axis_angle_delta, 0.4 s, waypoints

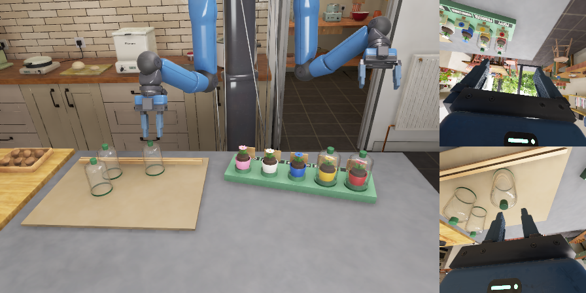R 338 -460 1051, 34 -12 -93, 34 94 0, 36. L 462 283 1161, 64 -37 -67, 50 87 0, 94. Base. Camera 1232 -470 1487, -84 22 -50, 27 96 -4

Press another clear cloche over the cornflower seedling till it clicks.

right position: -0.8 -1.6 -0.2; rotation: -0.57 0.06 -0.82 0.7
left position: 0.0 0.0 0.0
base: 0.0 0.0 0.0
